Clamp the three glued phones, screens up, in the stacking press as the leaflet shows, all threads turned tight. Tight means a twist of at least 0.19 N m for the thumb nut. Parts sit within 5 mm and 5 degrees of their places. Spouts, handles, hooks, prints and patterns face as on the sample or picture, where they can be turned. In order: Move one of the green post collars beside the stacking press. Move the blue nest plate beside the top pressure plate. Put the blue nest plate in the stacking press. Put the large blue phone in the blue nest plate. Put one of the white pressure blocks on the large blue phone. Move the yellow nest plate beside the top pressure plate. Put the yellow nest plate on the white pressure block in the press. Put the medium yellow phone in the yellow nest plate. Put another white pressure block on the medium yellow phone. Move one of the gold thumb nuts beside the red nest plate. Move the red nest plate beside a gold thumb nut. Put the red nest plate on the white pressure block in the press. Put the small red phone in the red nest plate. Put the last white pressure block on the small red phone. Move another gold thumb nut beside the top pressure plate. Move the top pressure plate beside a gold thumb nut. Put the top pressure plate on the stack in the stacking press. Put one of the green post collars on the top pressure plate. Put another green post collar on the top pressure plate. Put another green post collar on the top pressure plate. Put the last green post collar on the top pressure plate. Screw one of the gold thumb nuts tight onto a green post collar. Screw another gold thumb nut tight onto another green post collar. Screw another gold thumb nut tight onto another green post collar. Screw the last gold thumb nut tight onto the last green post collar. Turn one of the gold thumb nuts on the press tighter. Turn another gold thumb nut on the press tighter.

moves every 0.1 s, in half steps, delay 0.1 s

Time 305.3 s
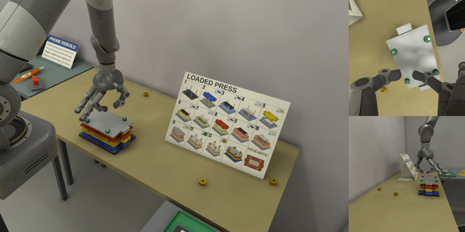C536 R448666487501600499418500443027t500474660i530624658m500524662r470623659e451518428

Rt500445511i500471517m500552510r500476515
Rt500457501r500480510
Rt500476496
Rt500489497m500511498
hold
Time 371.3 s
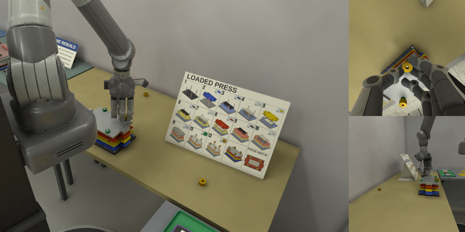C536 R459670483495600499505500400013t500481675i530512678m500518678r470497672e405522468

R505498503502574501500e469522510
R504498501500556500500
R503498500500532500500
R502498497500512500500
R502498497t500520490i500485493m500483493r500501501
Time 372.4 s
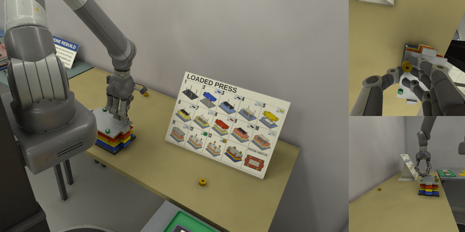C536 R459670484495600502461500408017t500479676i530513679m500519678r470498672e399526470

Rt500497499i500504499m500503499r500504500
Rt500491500i500513500m500509500r500519504
Rt500489500m500507500r500522505
Rt500492501m500503501r500520505
Rt500499500i500503500r500512503
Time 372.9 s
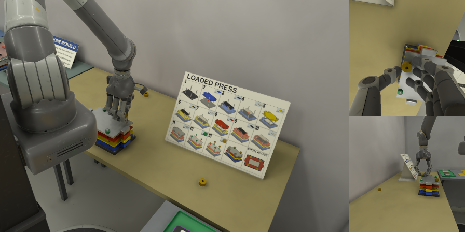C536 R460670484495600502461500408032t500472675i530524678m500527678r470513675e399526470

Rr500507502
Rt500503500
hold
R501500498500486500500
R501500496500468500500r500501500
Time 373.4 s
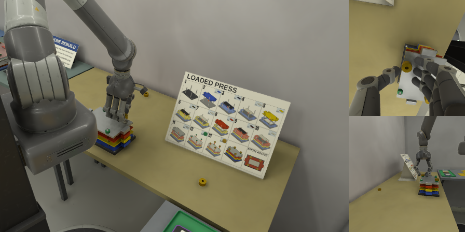C536 R460670484495600502461500408032t500471675i530527678m500526678r470525678e399526470

R499500494500446500500
R499500492500426500500
R501500491500410500500
R504500491500400500500
R506498492500398500500
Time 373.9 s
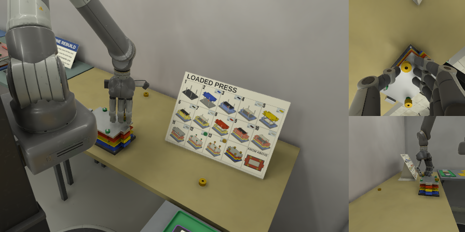C536 R460670482495600499527500404032t500471675i530527678m500526678r470526678e409520467

R506498492500396500500
R507500493500396500500
R511500495500396500500
R511500498500396500500
R510500500500396500500
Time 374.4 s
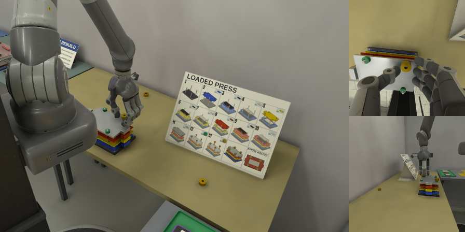C536 R462670480499600496596500471031t500471675i530527678m500526678r470526678e421514462

R509500501498396499500e530488489
R509498501498396499500e528490488
R508500506500396500500e535490485
R508500506500396500500
R507500507499396502500
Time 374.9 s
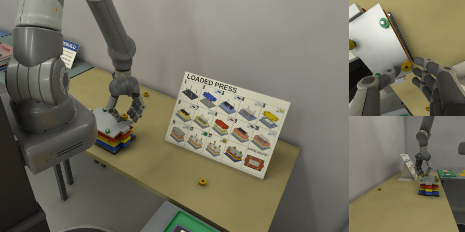C536 R465670481504600497576500565031t500471675i530527678m500526678r470526678e430511458

R503500509499398502500
R502500511500398500500
R501500508500396500500
R499498509500396500500
R496498509500396500500
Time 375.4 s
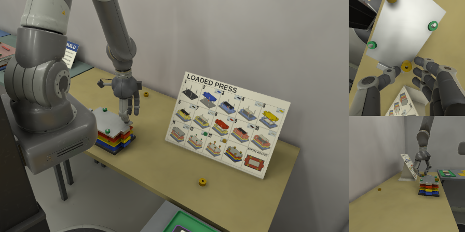C536 R465670483505600500496500600031t500471675i530527678m500526678r470526678e439509455

R494500508500398500500
R493500507500396500500
R492500504500396500500
R491500503500398500500
R489500502499398502500e539502483
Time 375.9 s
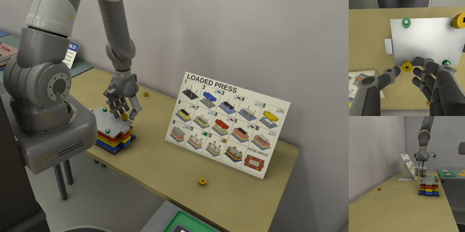C536 R464670486503600505409501542031t500471675i530527678m500526678r470526678e451508449

R490500500499396502500e540504484
R491500499502396501500
R491500496502396501500i500498500m500497500r500498500
R491500492500402500500t500504501i500495500m500494500r500495500
R493500493500410500500i500495500
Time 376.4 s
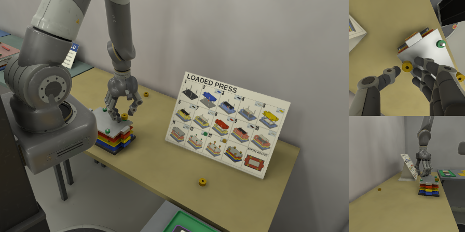C536 R461670485497600504416500446030t500472675i530526678m500525679r470525678e462510444

R495502494500426500500t500505500i500495500m500494500r500495500
R498500496500446500500t500506500i500495500m500494500r500495500
R498500499500470500500t500506500i500495500m500494500r500495500
R498500499500490500500t500501500i500495500m500499499r500495500
Ri500495500r500495500
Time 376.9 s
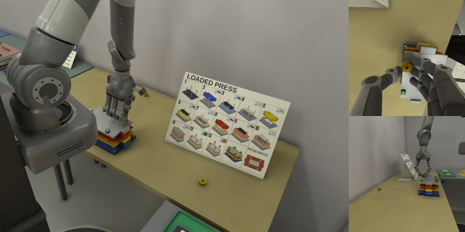C536 R460670484496600503454500411017t500478677i530518678m500519679r470518678e468511441

Rt500499499i500495500r500495500
Ri500494500r500495500
Ri500494500r500495500
Ri500500499r500495500
R502500501500512500500t500503500i500497499m500499500r500499500
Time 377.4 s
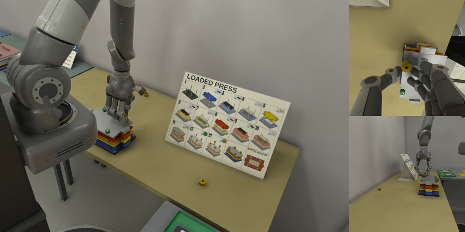C536 R460670484496600502454500411019t500476676i530513679m500519678r470511678e468511441

R502500504500530500500t500514495i500492497m500493498r500495497
R504500505500554500500t500521491i500487495m500489496r500491495
R505500506500576500500t500522490i500487494m500487495r500491495
R507498505500590500500t500523490i500485494m500486495r500493497e461492517
R509498504500598500500t500525488i500484493m500484494r500495498e456490518
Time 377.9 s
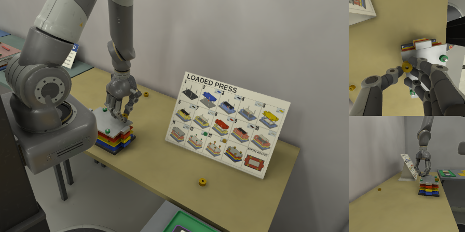C536 R461670486497600504418500443015t500480675i530511678m500518678r470501673e462510445

R510498502500604500500e455492520
R510498500501606498500
R511498498501606498500
R509498497500604500500
R511498495500604500500
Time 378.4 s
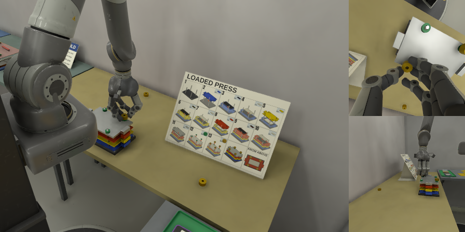C536 R463670486501600505407499537014t500481675i530512678m500518678r470497672e451509450

R509498494500604497500
R507498493500604497500
R506498492501604498500
R504498491500604500500
R503498492498602499500
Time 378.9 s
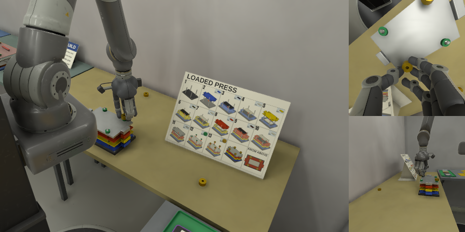C536 R465670484504600502482499598014t500481674i530512678m500518678r470497672e441509454

R501498491498604499500
R500498490498604499500e450508519
R499498492498604499500e450510519
R497498493498604499500
R496498495500604500500
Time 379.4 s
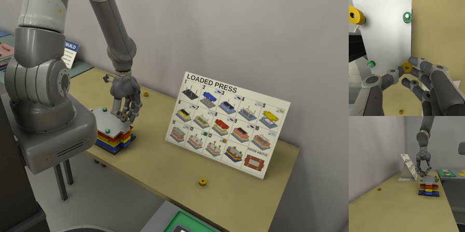C536 R464670481503600497573500569013t500481675i530512678m500518678r470497672e430511459

R495498497500604500500
R495498497500604500500e454516521
R494498498500604500500
R494498501498604499500
R496498502499604502500
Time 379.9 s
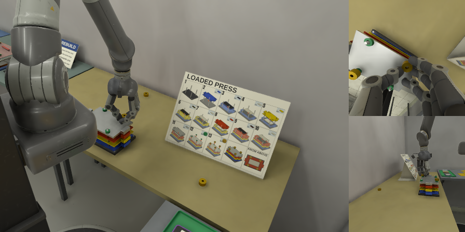C536 R461670480499600496597500476013t500481675i530512678m500518678r470497672e418515464

R495498504499604502500
R497498505500606500500
R498498506500606500500
R501498506500604500500
R503498507500598500500
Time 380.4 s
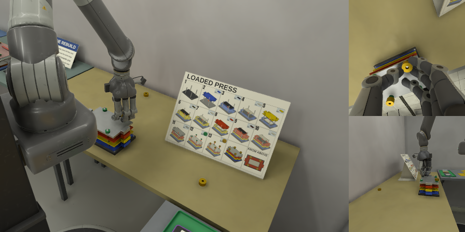C536 R459670482495600498532500405013t500481675i530512678m500518678r470497672e407521468

R504498505502592501500
R505498503502576501500t500523489i500482492m500483493
R503498502500554500500
R503498500500532500500
hold
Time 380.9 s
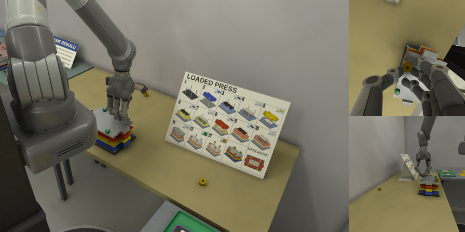C536 R459670484495600502464500407014t500481674i530512678m500518678r470497672e400526470

Rt500520491i500484493m500484493r500501500
Rt500522490i500483492m500483493r500500499
R502498497t500521491i500484493m500484494r500499500
Rt500510496i500493497m500493497r500499500
Rt500499500i500501500m500501500r500500501
Rt500498500i500502500m500502500r500502500
Rt500498500i500502500m500502500r500504501
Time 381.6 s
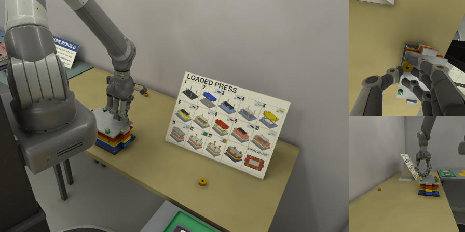C536 R459670484495600502461500408017t500479675i530514679m500520678r470497672e400526470

Rt500497500i500503500m500503500r500505501
Rt500491500i500514500m500508500r500518503
Rt500489500r500521504
Rt500492500i500509499m500503500r500520504
Rt500499501r500513503
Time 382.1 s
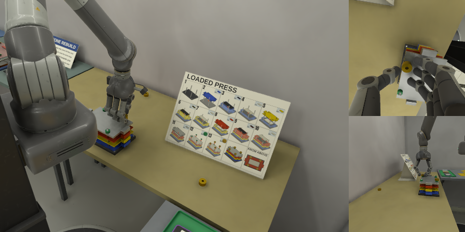C536 R460670484495600502462500408036t500468675i530527678m500527678r470519676e400526470

Rt500503501
Rt500503500r500504501
hold
R500500497500488500500i500499501
R500500497500468500500
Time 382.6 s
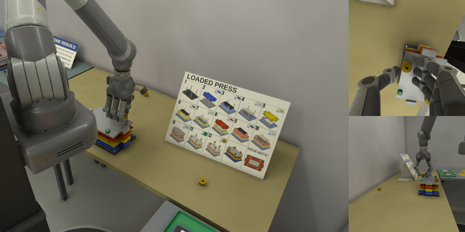C536 R460670484495600502465500406032t500471676i530527678m500527678r470526678e401525470

R499500494500446500500e516488494
R500498493500426500500
R501498491500410500500
R504500491500402500500
R507500490500396500500
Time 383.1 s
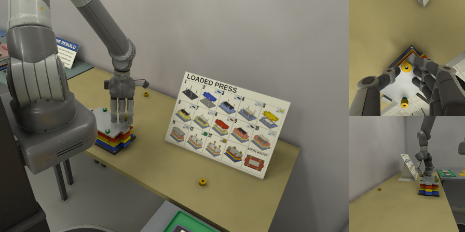C536 R460670482495600498537500407032t500471676i530526679m500527678r470526678e409520467

R507500493500396500500
R507500493500396500500
R509500494500396500500
R509498497500396500500
R510498500498396499500
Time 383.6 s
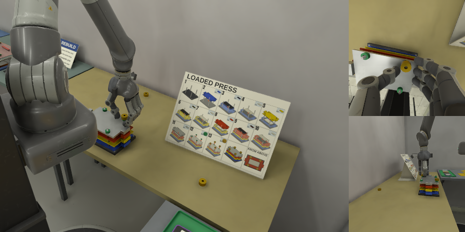C536 R462670480498600496596500471032t500471676i530526679m500527678r470525678e419515464

R510500502498396499500
R509500504500398500500e534490487
R509500504500398500500
R507500505500396500500
R504500508499396502500
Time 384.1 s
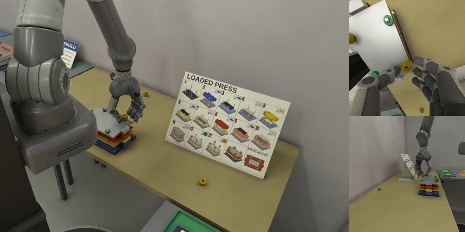C536 R465670481504600496576500565032t500471676i530526679m500527678r470526678e428511459

R506500509499396502500
R505500511500396500500
R500500510500396500500
R496500509500398500500
R496498509500398500500
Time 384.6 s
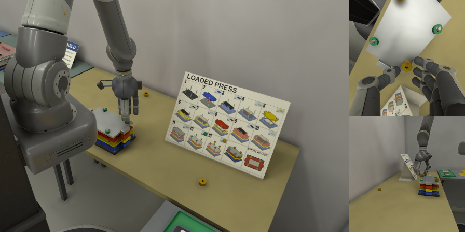C536 R465670484505600500486500599032t500471676i530526679m500527678r470526678e439509455

R494498508500396500500
R493500507500396500500
R492500504500396500500
R491500503500398500500e537500482
R492500501500398500500e539502483
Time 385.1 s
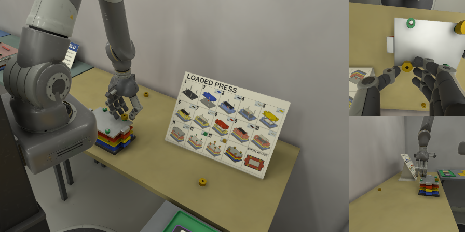C536 R463670486502600505406501533032t500471676i530526679m500527678r470526678e451509449

R490500500499396502500
R490500498499396502500e543504481
R491500496502396501500t500501500i500497499m500498500r500498500e537506482
R490500493502402501500t500504500i500494499m500495500r500495500e540508481
R493500493500410500500i500494500m500495500r500495500
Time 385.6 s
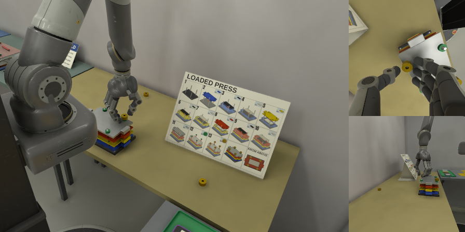C536 R460670485497600504421500439029t500472676i530524678m500525678r470524678e462510444

R496502495500426500500t500504500i500495500m500495500r500495500
R498500496500446500500t500504500i500495500m500495500r500495500
R498500496500468500500t500504500i500495500m500495500r500495500
Rt500504500i500495500m500499500r500495500
Rt500499500i500495500r500495500
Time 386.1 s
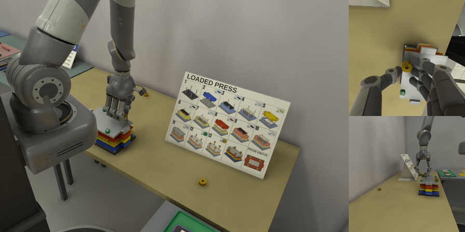C536 R460670484496600503454500411019t500477676i530516678m500519678r470517678e467511442

Rt500499500i500495500r500495500
Ri500495500r500495500
Ri500499500r500494500
Ri500501500r500494500
Rt500508497i500495498m500496498r500497498
